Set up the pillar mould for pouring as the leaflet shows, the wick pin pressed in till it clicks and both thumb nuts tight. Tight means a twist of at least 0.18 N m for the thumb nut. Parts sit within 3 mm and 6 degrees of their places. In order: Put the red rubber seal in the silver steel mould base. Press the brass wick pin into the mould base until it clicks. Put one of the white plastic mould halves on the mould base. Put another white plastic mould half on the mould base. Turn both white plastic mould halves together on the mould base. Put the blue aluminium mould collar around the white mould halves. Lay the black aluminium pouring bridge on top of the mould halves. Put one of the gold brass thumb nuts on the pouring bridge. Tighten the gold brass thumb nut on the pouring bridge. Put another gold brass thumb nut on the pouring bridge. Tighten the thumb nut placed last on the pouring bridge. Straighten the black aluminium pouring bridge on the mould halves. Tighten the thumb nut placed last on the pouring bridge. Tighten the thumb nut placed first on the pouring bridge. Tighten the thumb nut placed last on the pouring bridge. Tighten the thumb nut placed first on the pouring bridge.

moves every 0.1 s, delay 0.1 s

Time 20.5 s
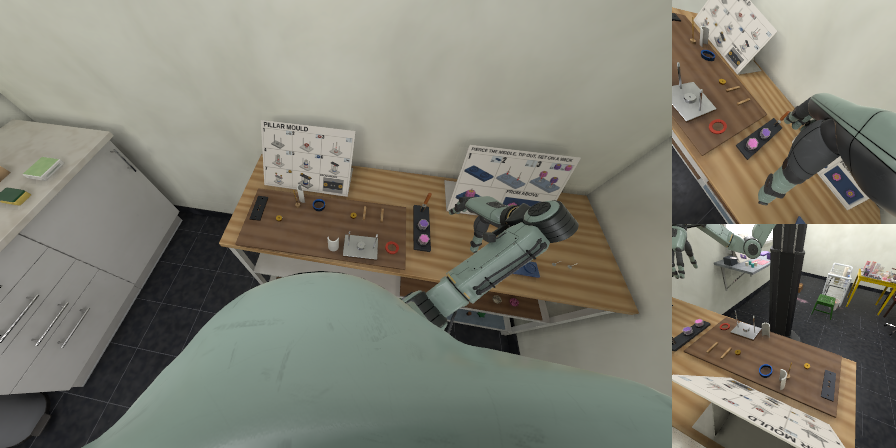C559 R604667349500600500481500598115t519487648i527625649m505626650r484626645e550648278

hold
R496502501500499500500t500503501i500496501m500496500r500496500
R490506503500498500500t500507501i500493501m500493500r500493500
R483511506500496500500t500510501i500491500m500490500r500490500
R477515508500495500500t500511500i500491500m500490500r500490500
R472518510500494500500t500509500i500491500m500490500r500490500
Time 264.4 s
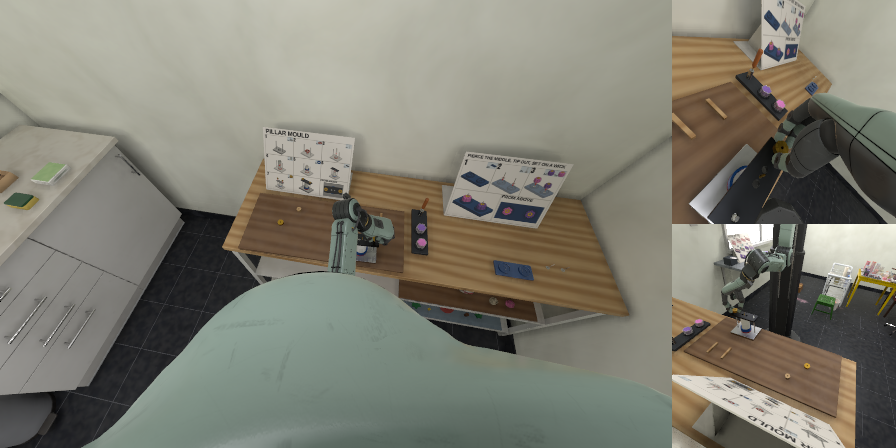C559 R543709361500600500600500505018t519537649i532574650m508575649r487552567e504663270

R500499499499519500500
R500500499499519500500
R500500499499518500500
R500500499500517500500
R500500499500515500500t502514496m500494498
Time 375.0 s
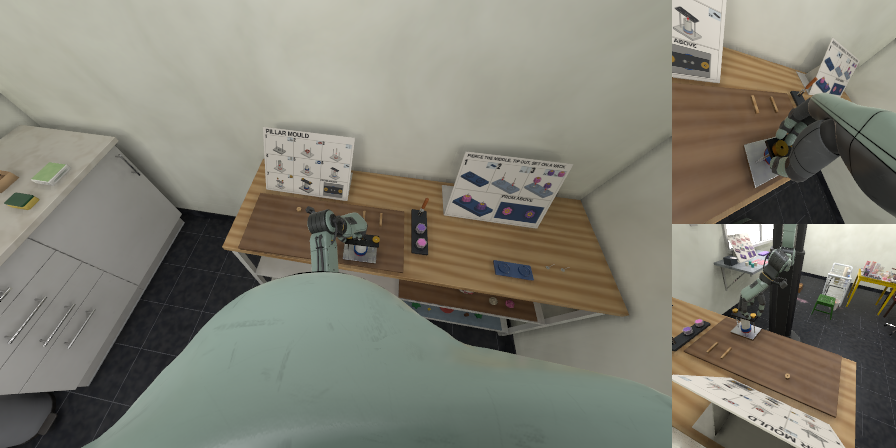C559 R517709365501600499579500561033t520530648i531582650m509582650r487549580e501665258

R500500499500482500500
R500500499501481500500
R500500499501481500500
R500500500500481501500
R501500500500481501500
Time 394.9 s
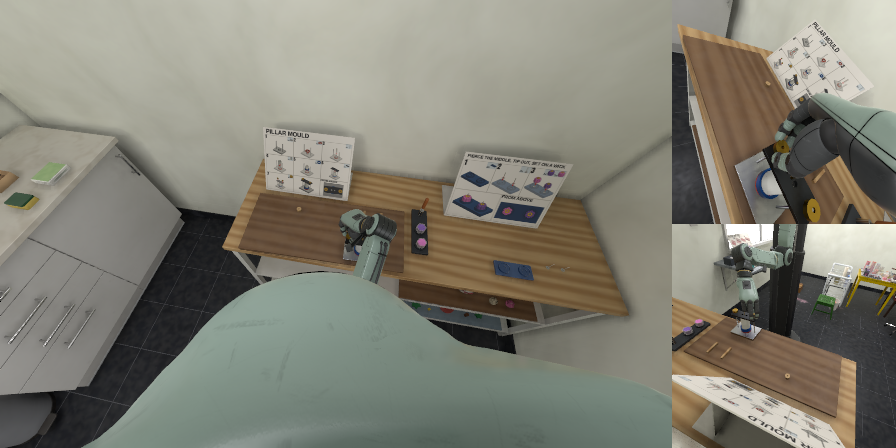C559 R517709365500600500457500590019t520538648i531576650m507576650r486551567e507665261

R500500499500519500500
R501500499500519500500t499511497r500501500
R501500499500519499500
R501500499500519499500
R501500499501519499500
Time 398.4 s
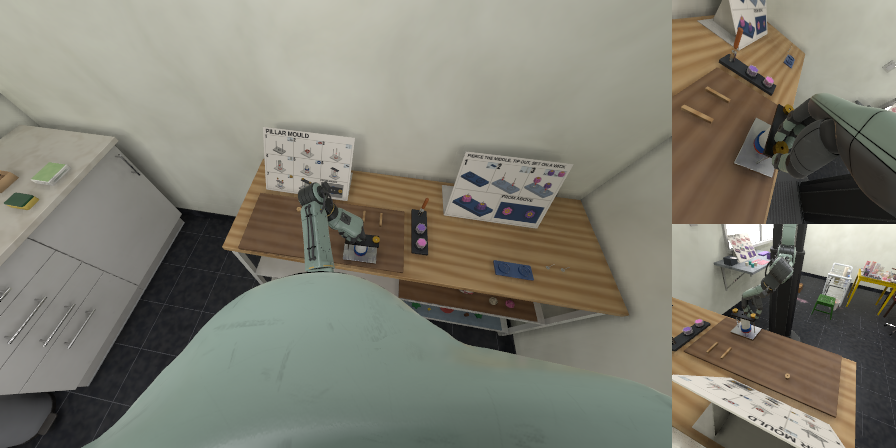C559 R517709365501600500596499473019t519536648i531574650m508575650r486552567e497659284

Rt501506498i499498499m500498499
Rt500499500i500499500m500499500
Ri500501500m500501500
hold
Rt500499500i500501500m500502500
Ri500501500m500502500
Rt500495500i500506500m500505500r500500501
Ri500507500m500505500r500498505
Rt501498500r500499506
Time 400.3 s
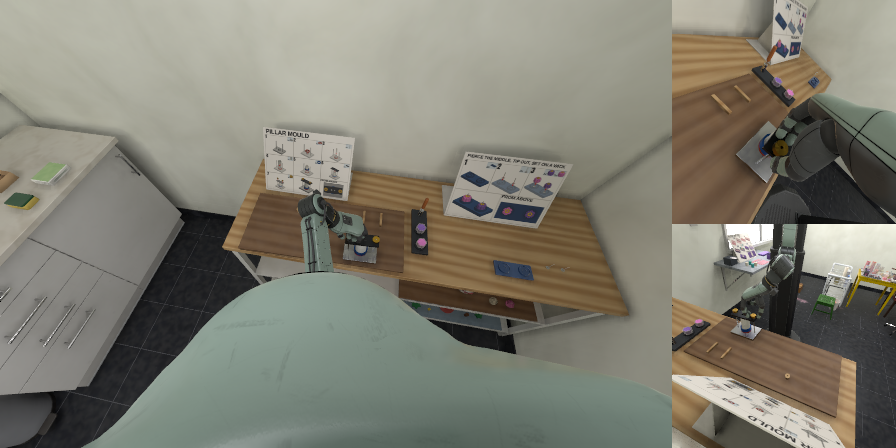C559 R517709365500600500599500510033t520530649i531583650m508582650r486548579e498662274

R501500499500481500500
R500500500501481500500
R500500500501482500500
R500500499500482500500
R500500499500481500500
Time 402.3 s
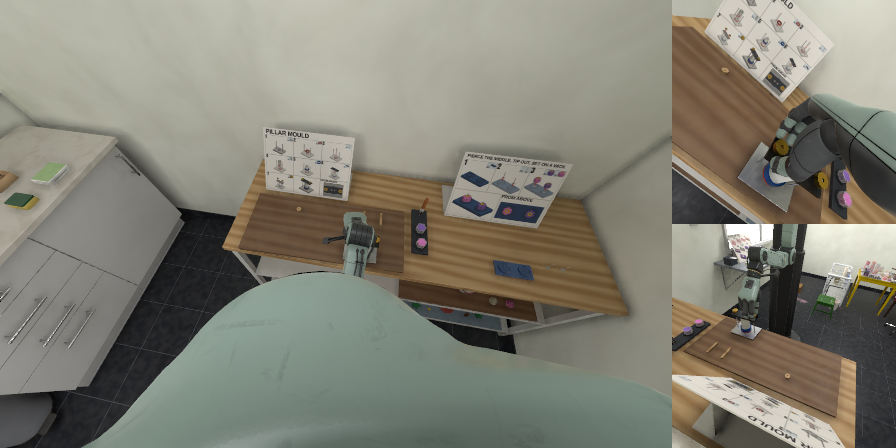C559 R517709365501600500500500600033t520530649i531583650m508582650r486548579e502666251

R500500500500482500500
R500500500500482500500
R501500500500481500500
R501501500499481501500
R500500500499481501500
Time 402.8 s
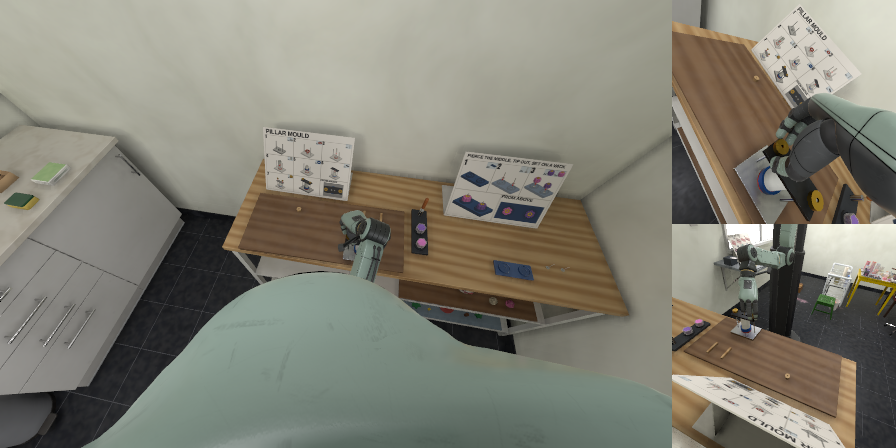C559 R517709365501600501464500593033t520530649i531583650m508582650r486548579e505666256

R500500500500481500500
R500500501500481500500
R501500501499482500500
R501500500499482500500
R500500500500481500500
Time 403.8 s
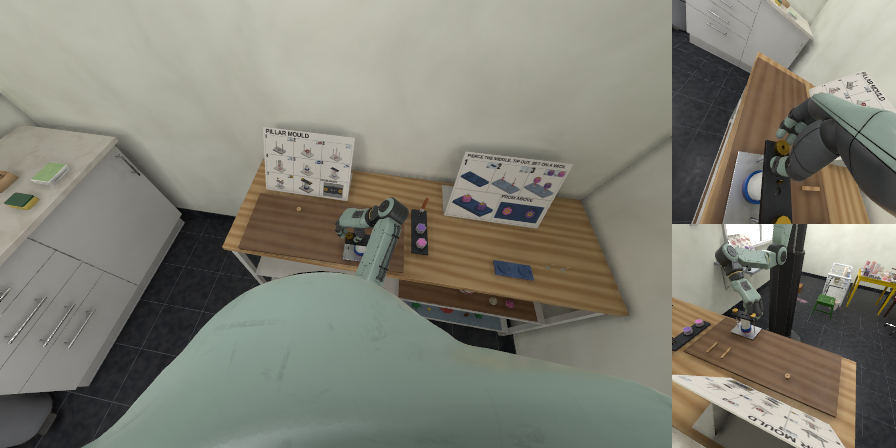C559 R517709365501600501411501546033t520530649i531583650m508582650r486548579e513661275

R500500500500481500500
R500500500500481500500
R500499500499481500500
R500499501499482500500
R500500501500483500500
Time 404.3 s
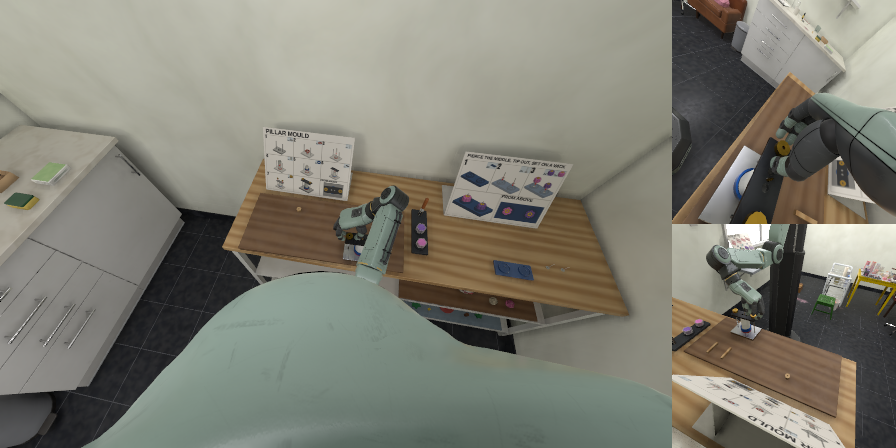C559 R517709365501600501401501511033t520530649i531583650m508582650r486548579e517657286

R500500501500484500500
R500500500499486500500
R500499500499490500500
R500499500500494500500
hold
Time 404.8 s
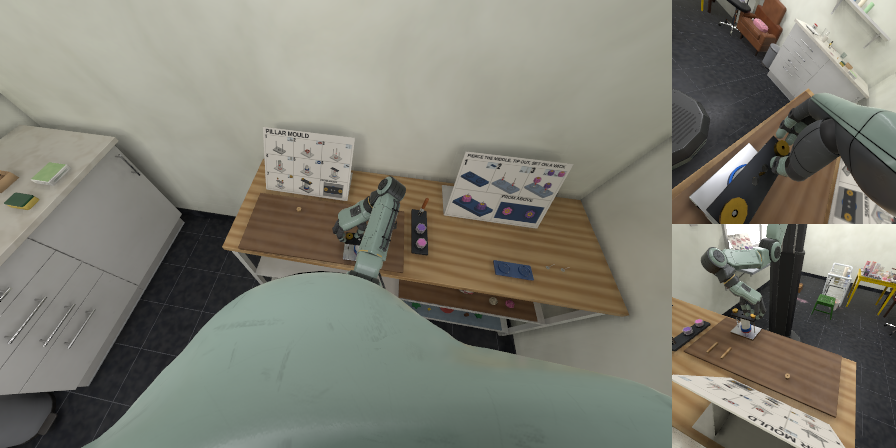C559 R517709365500600500401500485033t520530649i531583650m508582650r486548579e518654293

hold
Rt500501500i499499500m500498500
Rt500505500i499495500m500495500
Rt500508500i500492500m500492500
Rt500510500i500490500m500495500
Rt500504500i500495500m500500499
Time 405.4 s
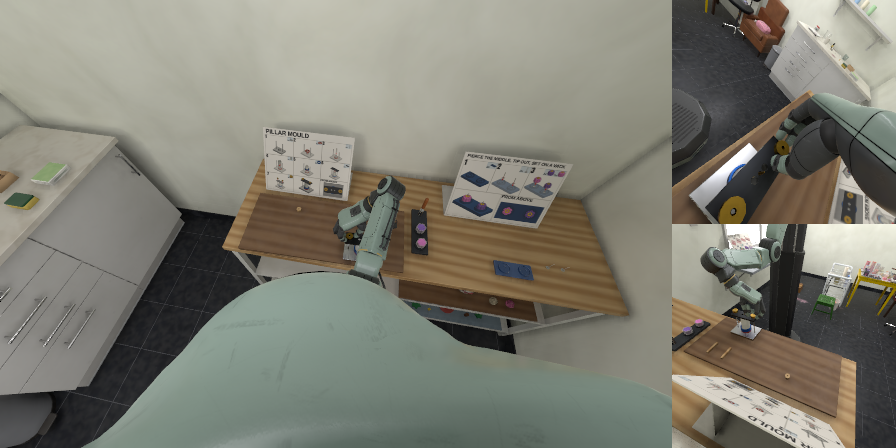C559 R517709365500600500401500484024t520535649i531578650m508578650r486548579e518653294

Rt500501499i500500499m500497498
Rt500506498i499498499m500494498r500501498
Rt501508497r500500496
R500500500500501500500i499496499
R500500500500503500500m500494498r500500497
R500500500500506500500t500508498r500500497
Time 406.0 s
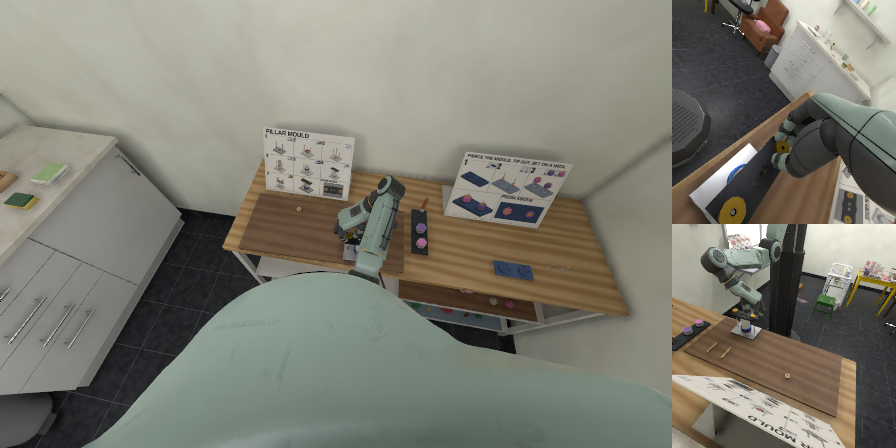C559 R517709365500600500401500485020t520537648i531575650m508577650r486548576e518653294

R501500500500510500500r500500497
R501500500500514500500r500501497
R501501499500517500500r500501497
R501501499501518500500t501509498i499496499m500493498r500501497
R500501500501519500500t501510498i499495499r500501497
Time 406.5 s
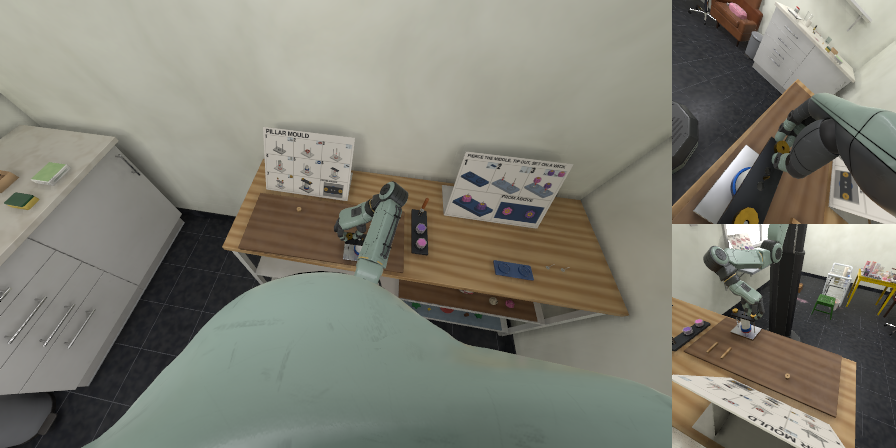C559 R517709365500600500400500506020t519537648i531575650m508577650r486549571e518656288

R500501500500519500500t502511497m500492497
R501501500500519500500r500501498
R501501500500519500500r500502499
R501501500500519499500
R501501499500520499500
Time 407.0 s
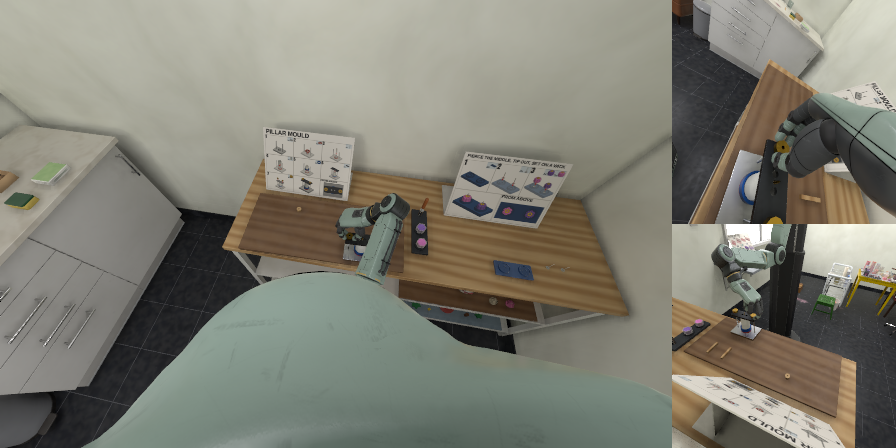C559 R517709365500600500409500541019t520538648i531575650m509577650r486551568e515660278

R501501499501520500500
R501501500501519500500
R501500500500519500500
R501500500500519499500
R501501500500519499500t499510497i499494498
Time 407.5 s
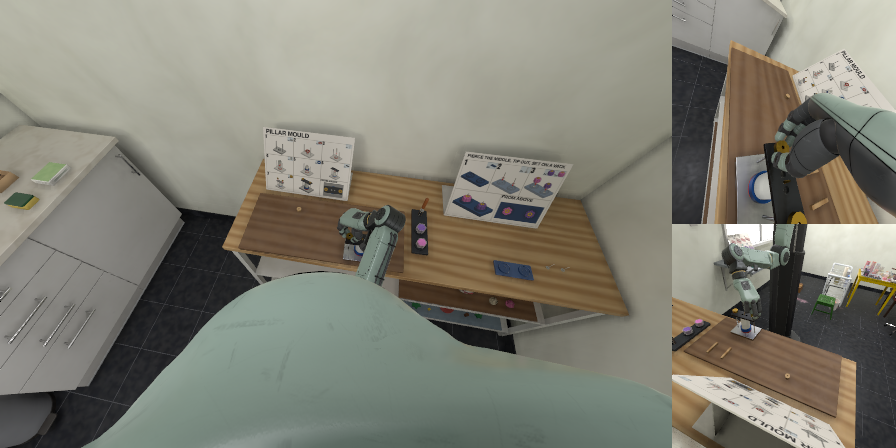C559 R517709365500600500430500571019t521538648i531576650m509577650r486552568e510664268

R501501500500519500500
R501500500500519500500
R501500500501519499500
R501501500501519499500
R501500499500519499500
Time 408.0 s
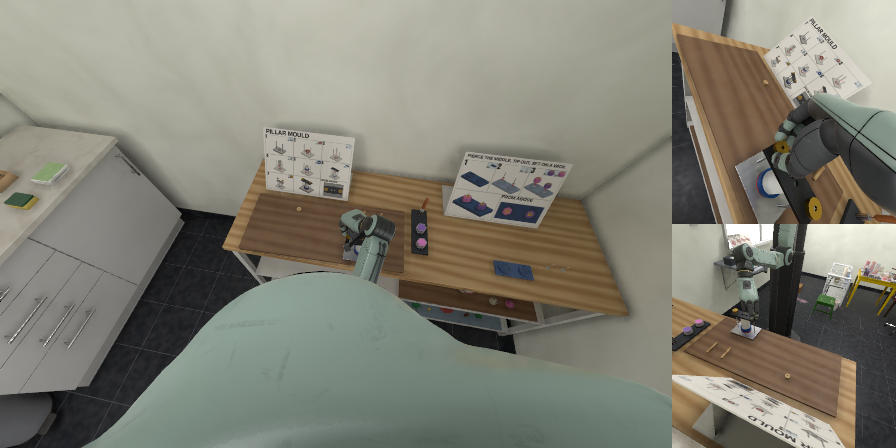C559 R517709365500600500460500592020t520537648i531575650m509577650r486552568e506665259

R502500499500519500500
R502501500500519500500
R501501500500519499500
R501500499500519499500
R502500499500519499500
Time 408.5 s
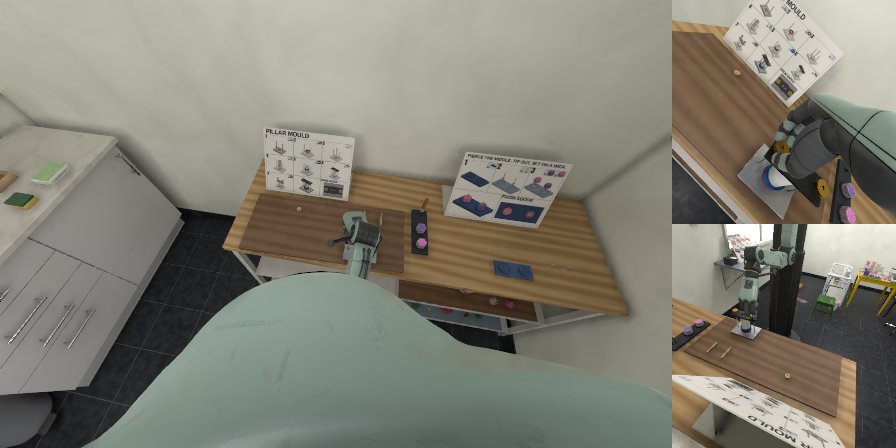C559 R517709365500600500495500600019t520537648i531575650m509577650r486552568e503666252

R502501499500520499500
R501500499500520500500
R501500499500519500500
R502501499500519499500
R502501498500519499500
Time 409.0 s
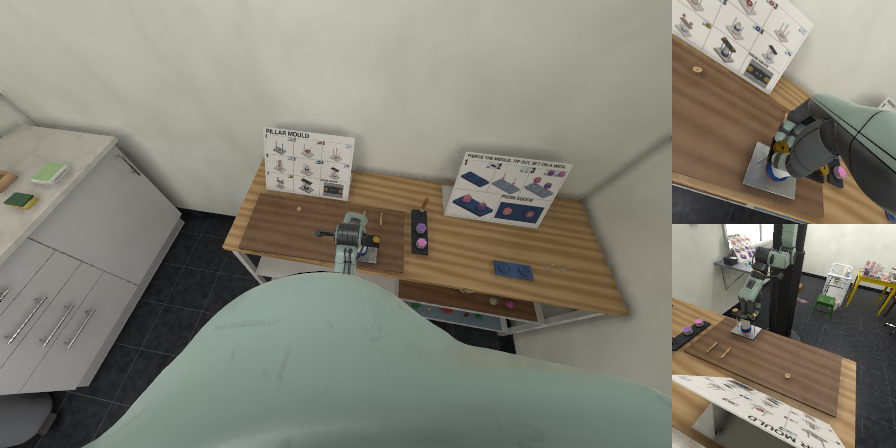C559 R517709365500600500532500595020t520537648i531575650m509577650r486552568e502666250

R501501498499519500500
R501501499499519500500
R502501499499519499500
R501501498499519499500
R501501498499520500500
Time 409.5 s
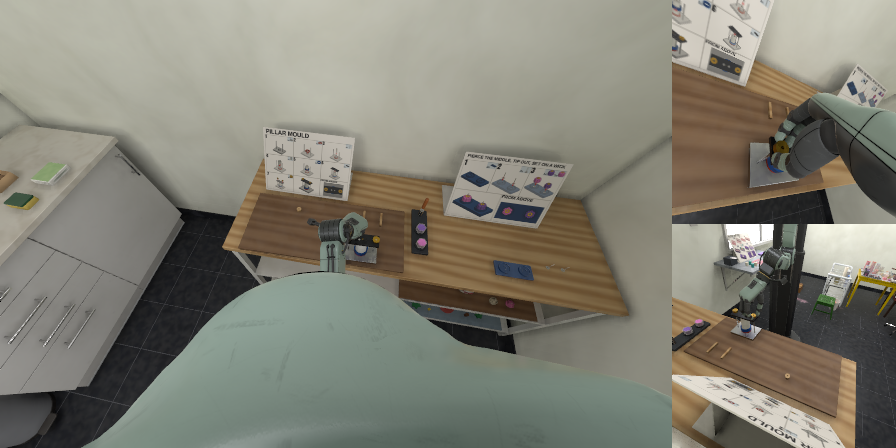C559 R517709365500600500563500577020t520537648i531575650m509576650r486552568e502666253

R501501498499520500500
R501500498499519500500
R501500498499519499500
R502500498499519499500
R501500498499519500500
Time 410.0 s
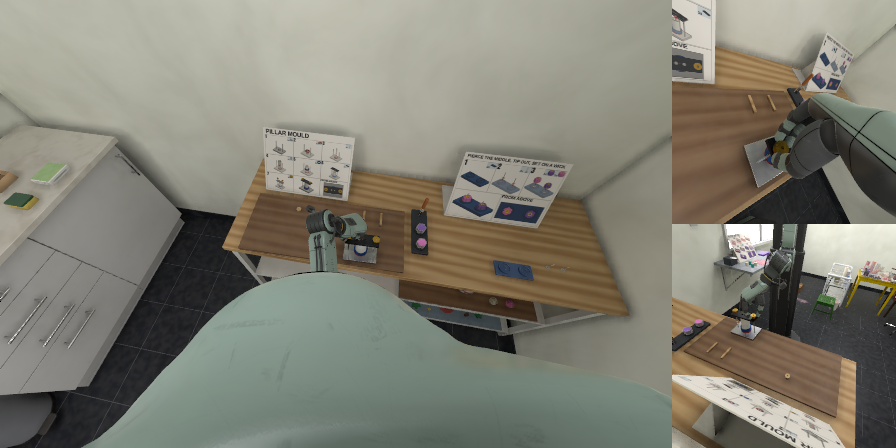C559 R517709365500600501587500549020t520537648i531575650m509576650r486552568e500665261

R501500499499519500500m499494498
R501500499499520500500
R501500498499520500500
R501500498499519500500
R501500498499519500500
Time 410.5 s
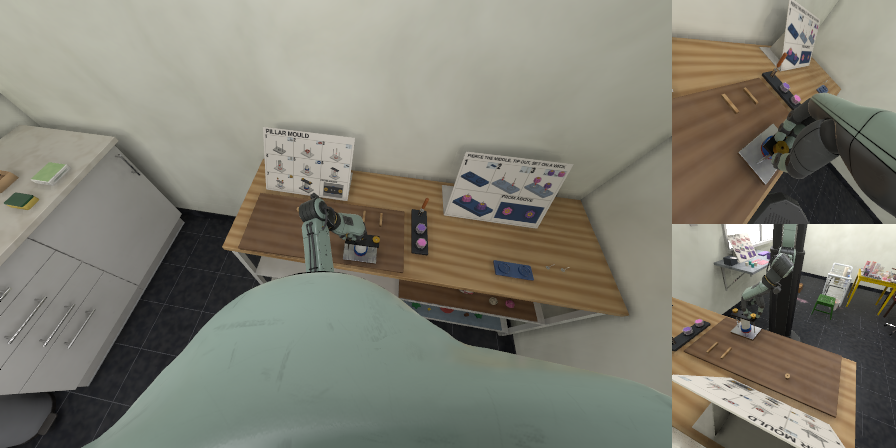C559 R517709365500600501599500515019t520537648i531575650m508575649r486552568e499663271

R501501498499519500500
R501500498499518500500
R501500498499516500500m500496499
R500501498499512500500
R500500498499508500500
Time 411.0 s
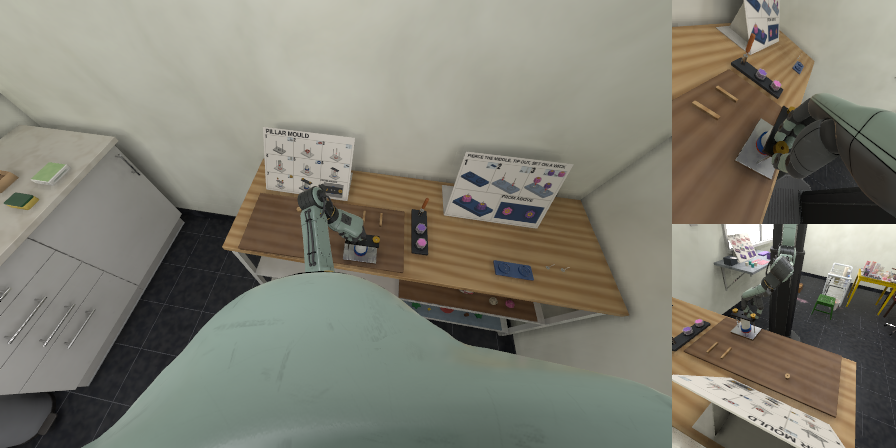C559 R517709365500600501598500481019t520536648i531575650m508575649r486552568e497660281

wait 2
Rt501509498i499496499m500497499
Rt500503500i500499500m500499500
Rt500499500i500501500m500501500
hold
R500501499i500501500m500501500
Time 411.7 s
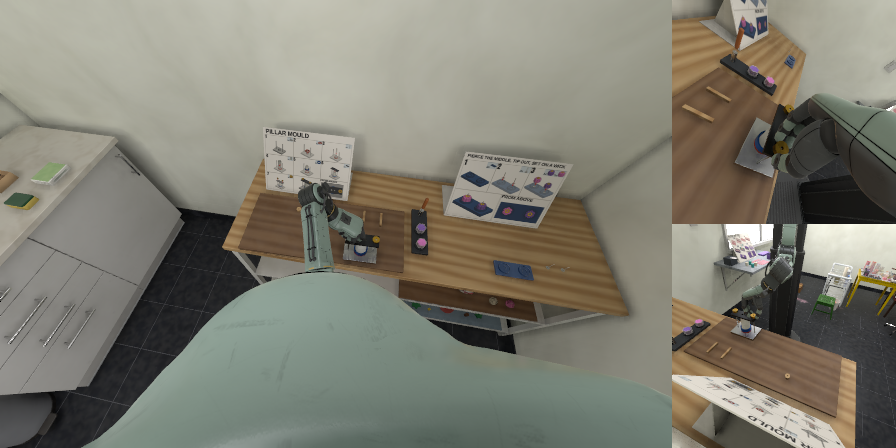C559 R517709365500600501597500474021t519535649i531576650m508576650r486552568e497659283

Rt499500500i500501500m500502500
Rt499498500i500503500m500504500
Rt499496500i500504500m500504500
Rt500496499
Rt500498500i500503500m500502500r500498504
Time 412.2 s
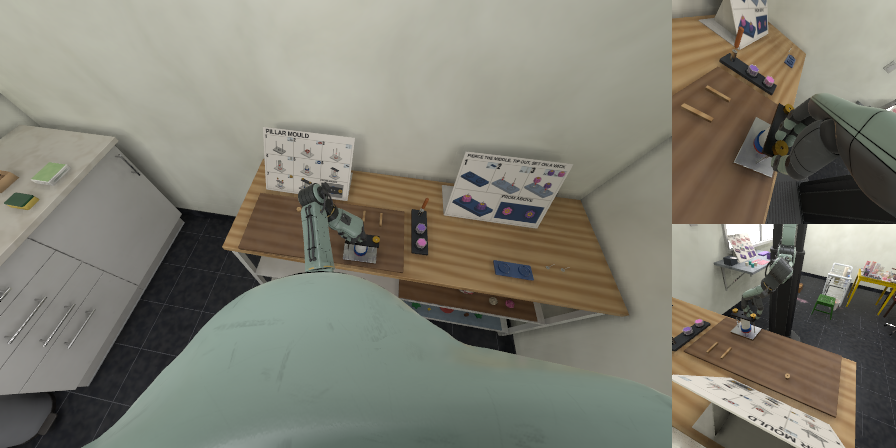C559 R517709365500600500597500474028t519532649i531579650m508580650r486552568e497659283

Rr500499506
R500500500500498500500m500501500r500499506
R500500499500494500500t501500500r500499506
R500500499500490500500r500498505
R500500499500486500500r500498505
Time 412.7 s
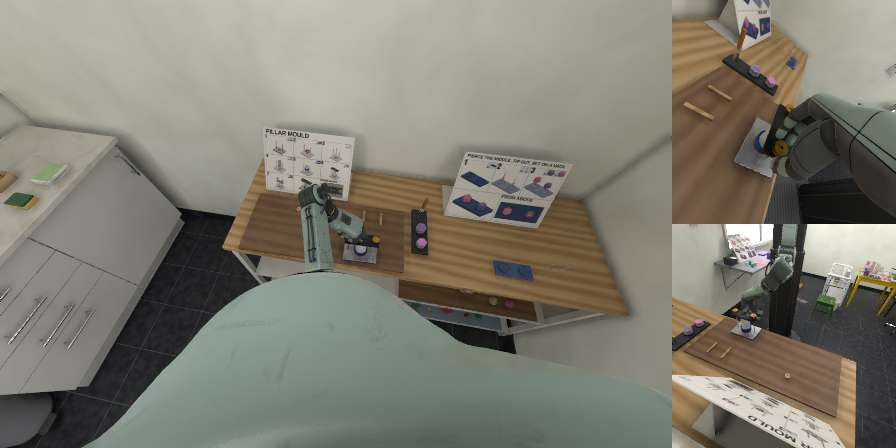C559 R517709364500600500598500478033t519530648i531582650m508582650r486550575e497660282

R500500499500483500500
R500500500500482500500
R500500500500481500500
R500500500500481500500
R500500500501481500500
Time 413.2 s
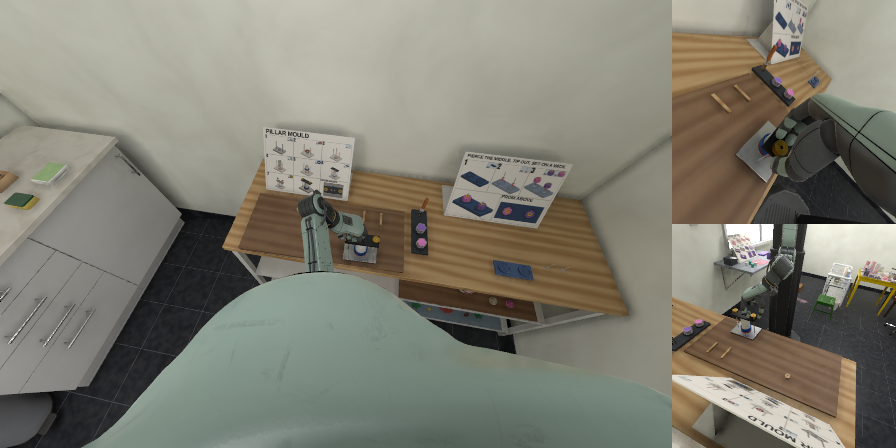C559 R517709364500600499599500510033t520530648i531582650m508582650r486548580e498663273

R500500500501482500500
R500500499500482500500
R500500500500481500500
R500500500501481500500
R500500499501481500500
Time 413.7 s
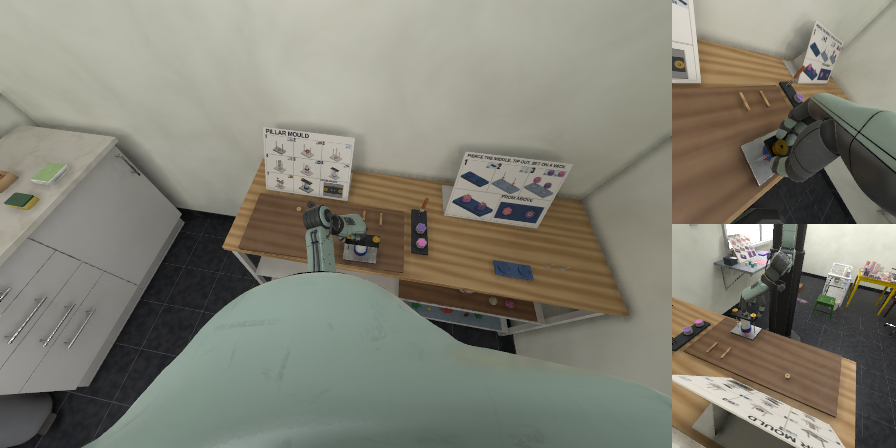C559 R517709365500600499589500545033t520530648i531582650m508582650r486548580e500665263

R500500499500481500500
R500500499500482500500
R501500500501482500500
R501500500501481500500
R500500500500481500500
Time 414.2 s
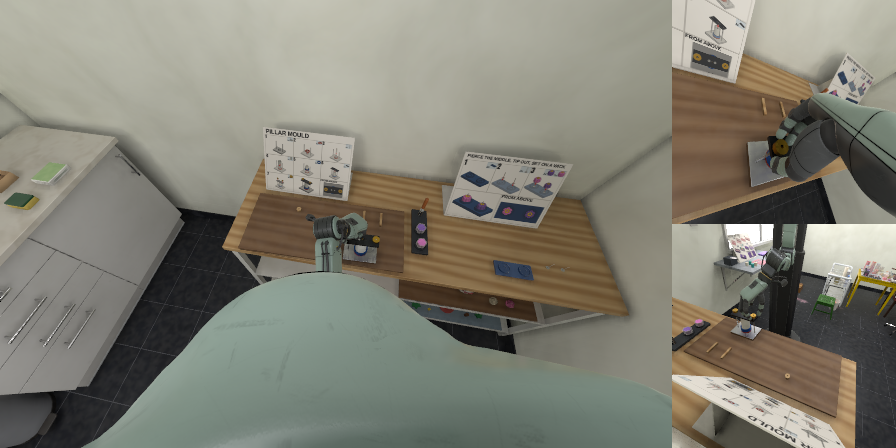C559 R517709365501600500567500574033t520530648i531582650m508582650r486548580e502666254

R500500500500481501500
R501500500500482501500
R501501499500482500500
R500500499500481500500
R500500500500481500500
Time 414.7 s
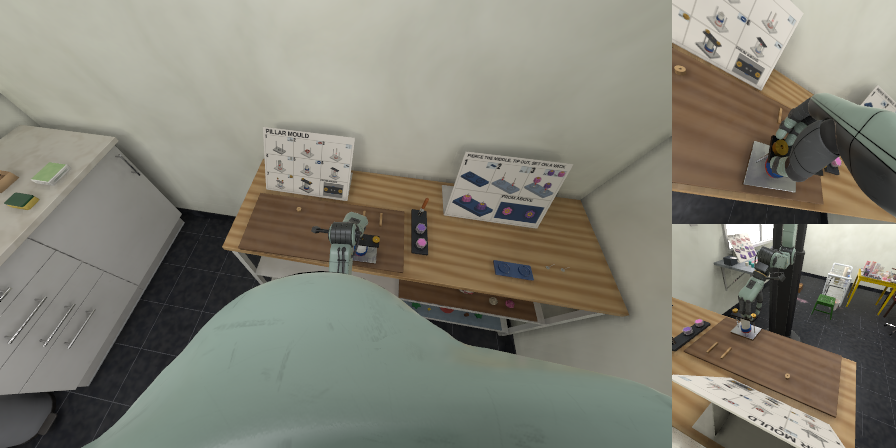C559 R517709365501600499536500593033t520530648i531582650m508582650r486548580e502666250

R500500500500481500500
R501500500500481500500
R501501500500481501500
R500500500500482501500
R500500499500482500500
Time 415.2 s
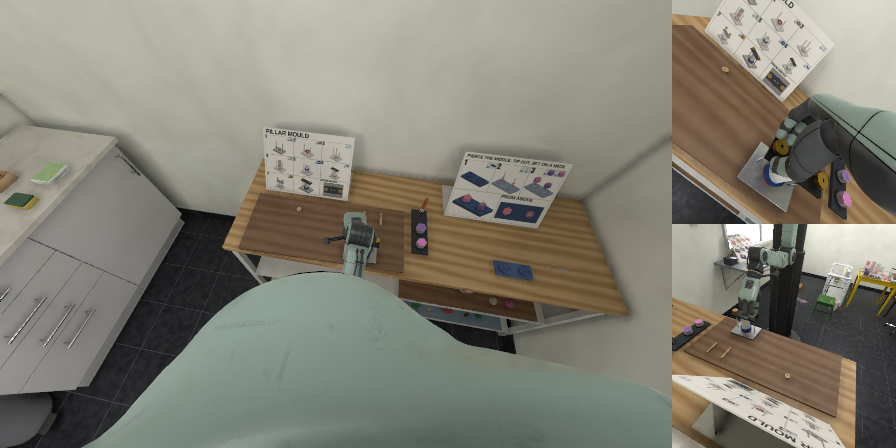C559 R517709365501600500500500600033t520530648i531582650m508582650r486548580e503666252

R500500500500481500500
R500500500500481500500
R500500500499481500500
R501500501499481500500
R501500501500481501500
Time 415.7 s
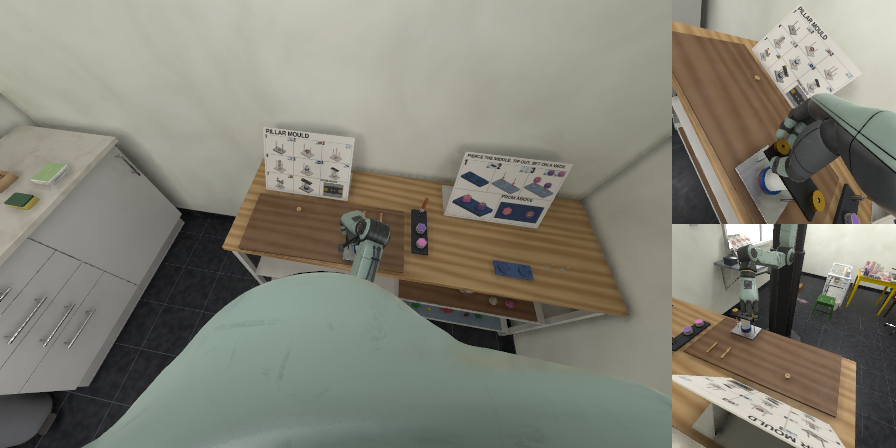C559 R517709365501600500464500593033t520530648i531582650m508582650r486548580e505665257

R501500500500482501500
R500500499499482500500
R500500500499481500500
R500500501500481500500
R500500501500481500500
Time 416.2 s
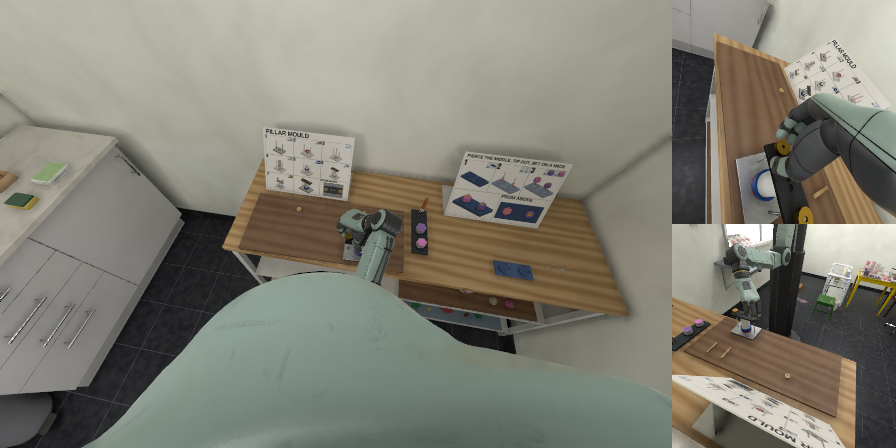C559 R517709365501600500433500574033t520530648i531582650m508582650r486548580e509664266

R500500501499481500500
R500499500499482500500
R500499500499482500500
R500500500500481501500
R500500500500481501500
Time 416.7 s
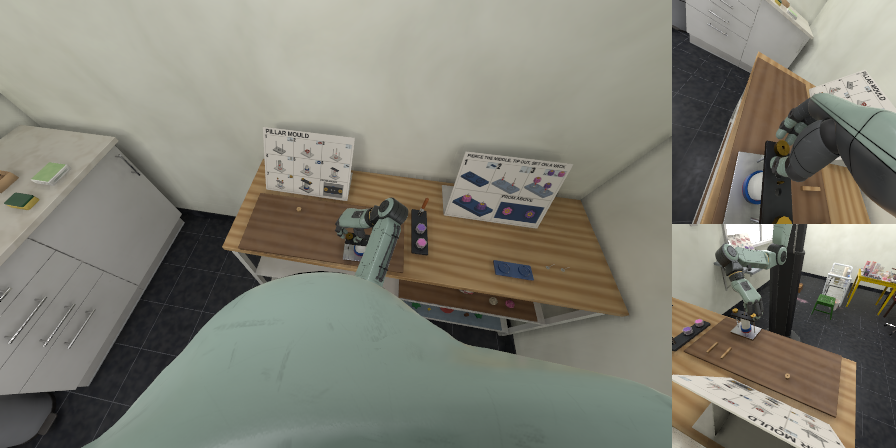C559 R517709365501600500411501546033t520530648i531582650m508582650r486548580e514661276

R501500500499482500500
R501500500499481500500
R500500501500481500500
R499500501500482500500
R500500500499483500500
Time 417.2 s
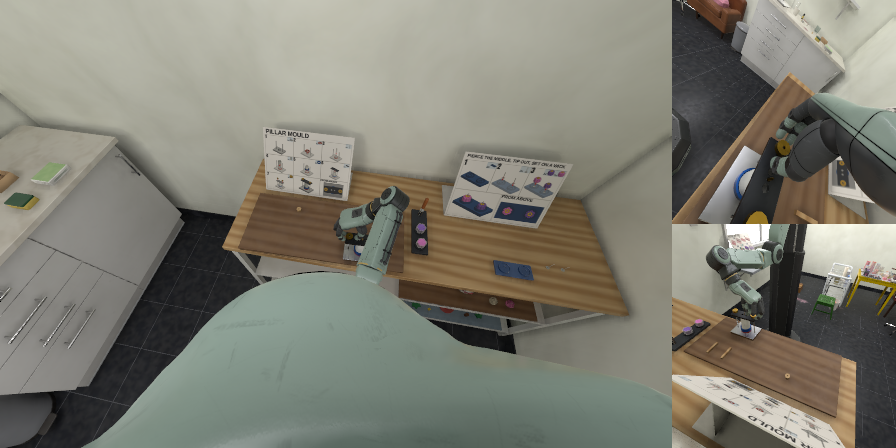C559 R517709365500600501401500510033t520530648i531582650m508582650r486548580e517657286

R500500500499485500500
R500499501500489500500
R500500500500493500500
R500500500500496499500
hold
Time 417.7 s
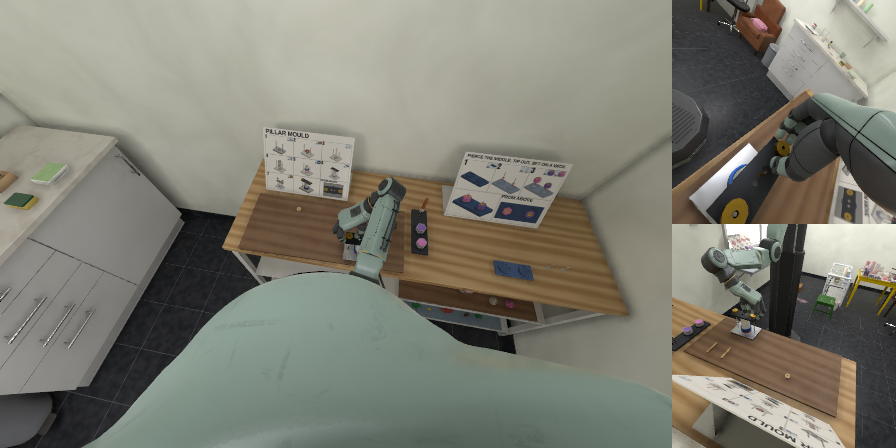C559 R517709365500600501401500486032t520530648i531582650m508582650r486548580e518654293

hold
Rt500501500i500499500m500498500
Rt500504500i500495500m500495500
Rt500507500i500492500m500492500
Rt500510500i500493500m500495500
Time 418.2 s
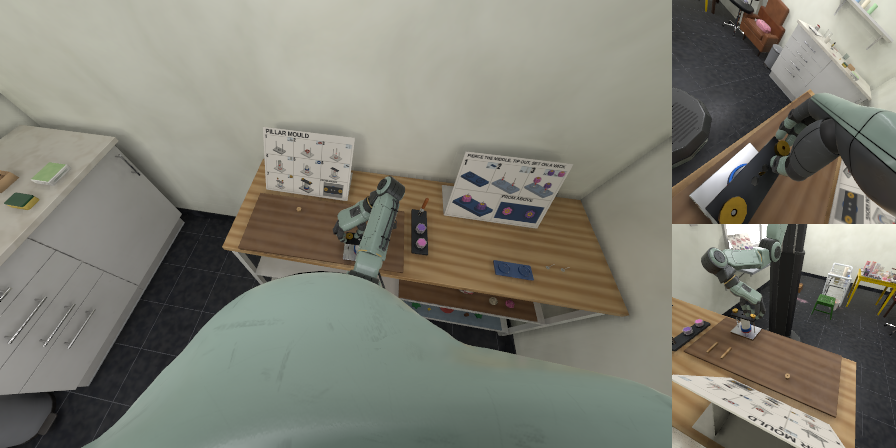C559 R517709365501600500401501484027t520533648i531579650m508579650r486548580e518654294

Rt500499500i499500499m500499499
Rt500502499i499499499m500498498r500500498
Rt500505498i499497499m500497498r500500496
hold
Rt500507499i500495499m500494499r500500496
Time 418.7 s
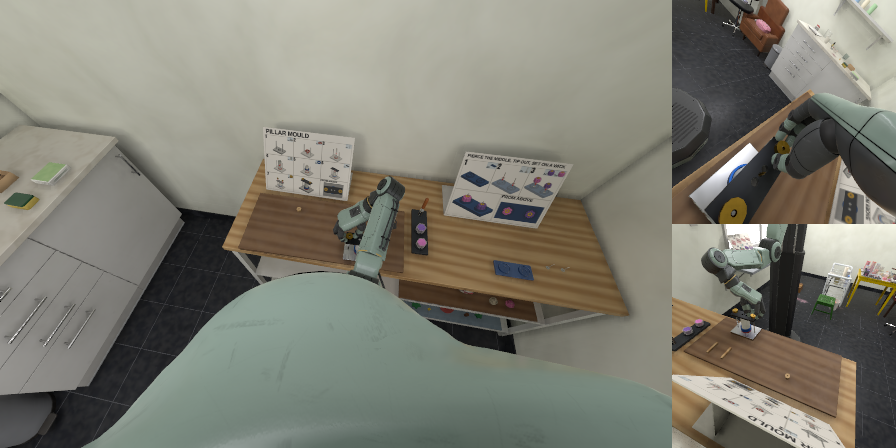C559 R517709365501600500401501484022t520536648i530577650m508577650r486548577e518654294

R500500500500503500500t501507498i500494498m500494498r500500497
R501500500500506500500t501508498r500500497
R501500499500510500500t501506498i499498499r500501497
R500500500500514500500i499498500r500501497
R500500500500517500500t501507499r500501497
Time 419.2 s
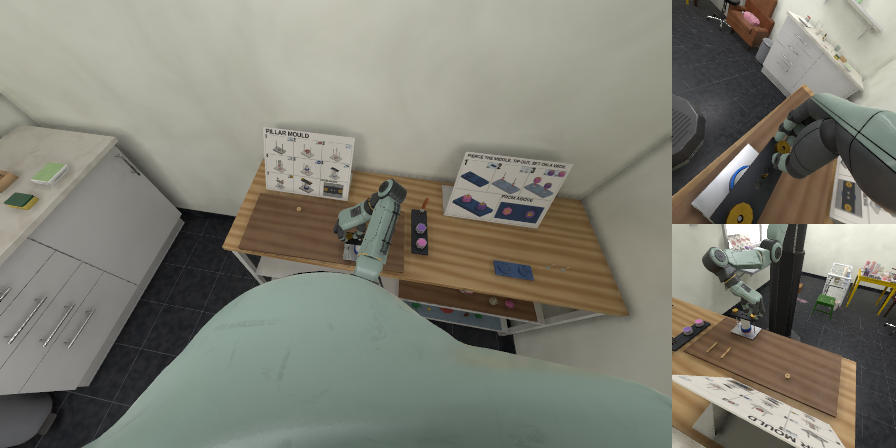C559 R517709365501600500400501496020t520537648i531575649m508577650r486549572e518655291

R501500500501519500500t501508498i500496499m500494498r500501497
R501500500501519500500t501507498i500497499
R500500499501519500500t501508498i499496499r500501498
R500500499500519500500m499493498r500502499
R501500499500519500500
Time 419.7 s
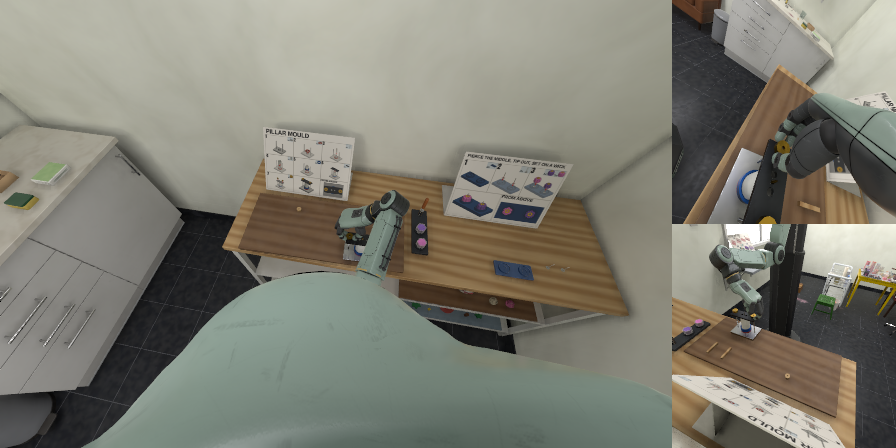C559 R517709365500600500405500531020t519537648i531575649m509577650r486551568e516659282

R501500500501519500500m499492497
R501500500501520499500m499490496
R502500500500520499500
R502500501500520499500t502509498m499490496
R503500501501520499500
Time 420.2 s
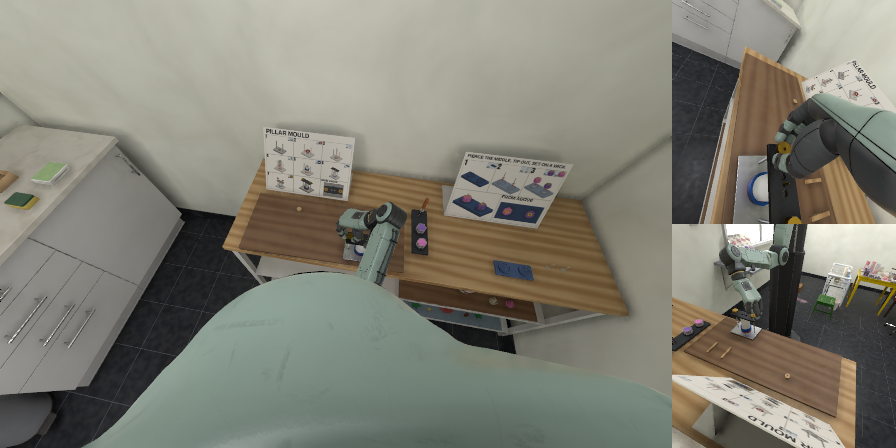C559 R517709365500600500422500563021t519537648i530573649m509581651r486552568e512663272

R504500501501520499500
R504500501500520499500
R504500501500520499500
R504501500500520499500
R504501499500521499500
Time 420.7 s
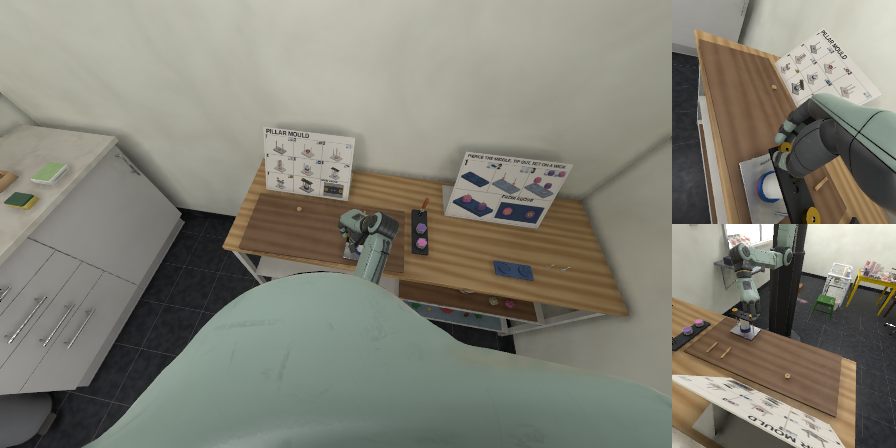C559 R517709365500600500449500586018t520541647i530571649m510585652r486552568e508665262

R504500499500521499500
R504500499500520499500
R504500499500520498500
R503501498500520498500
R504501497500520499500t500502499i500498499m498484495
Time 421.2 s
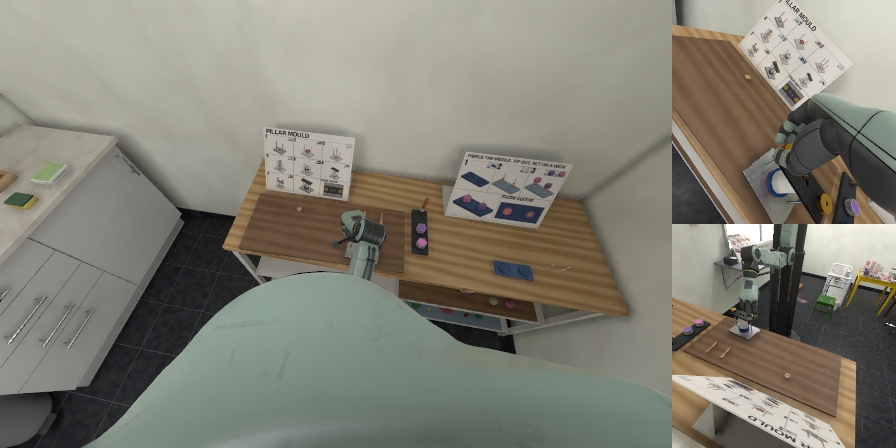C559 R517709365500600500483500599013t520546646i530571649m510584652r486552568e504666254

R505502497499521499500
R505503497499521499500i500498500
R505503497499521499500
R505501497499520499500m497488496
R504500498500520498500t500501500i500499500
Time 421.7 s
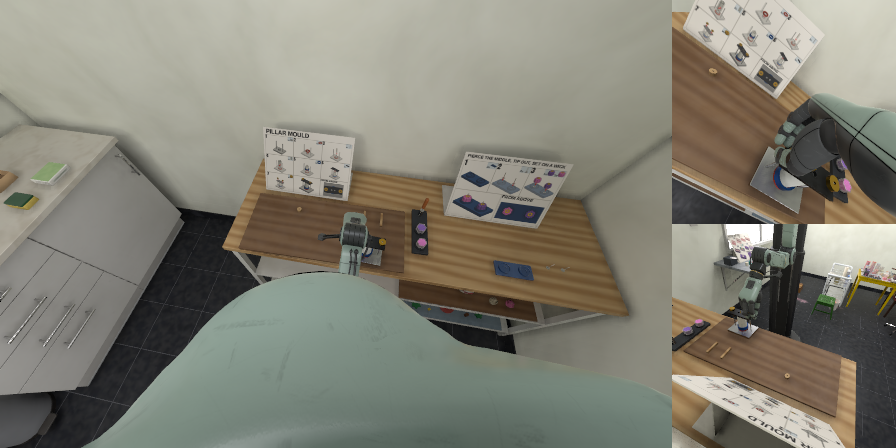C559 R517709365499600500520500598006t521547645i530569648m510576650r486552568e503666250

R504501498499520498500
R504502497499520499500t500501500i500499500m498493498
R505502497499521499500t500501500i500499500
R505502497499521499500t500502500i500498500m499496499
R504500498499520499500
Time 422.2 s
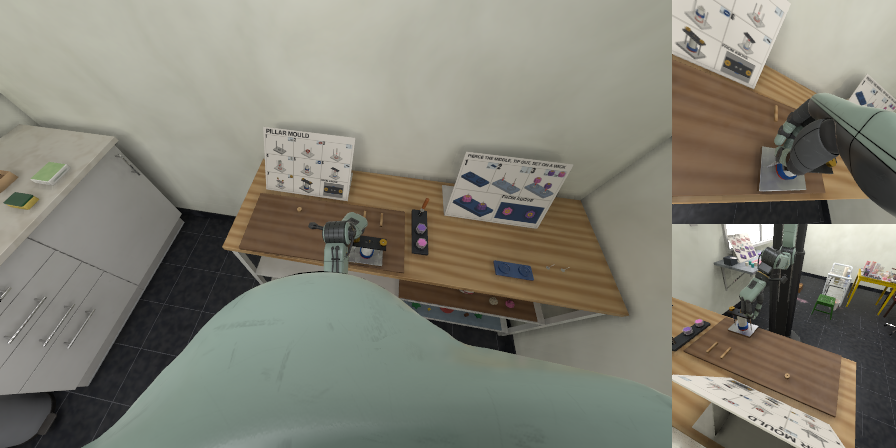C559 R517709365500600500554500584001t521549645i530568648m508569648r486552568e502666251

R502500498499519500500t500502500i500498500m500496499
R501500498499519500500t500502500
R500500497499520499500
R501501497499520499500t499491504i501505502m499502501r500496512
R501501497499519500500t499491503
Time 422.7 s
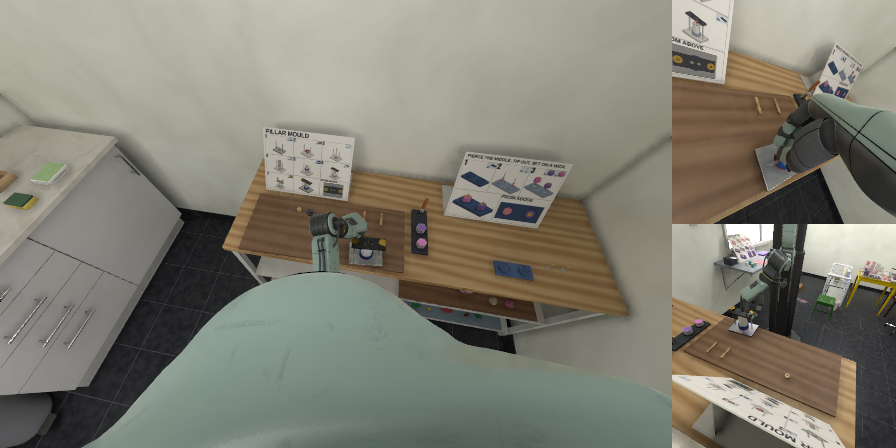C559 R517709365500600500581499559000t521551645i530566649m509569649r486552568e501665257

R501501497499519500500r500497508
R500502497499520500500i500501500r500500503
R500501497499520500500
R500501496499520500500
R500502496499520500500
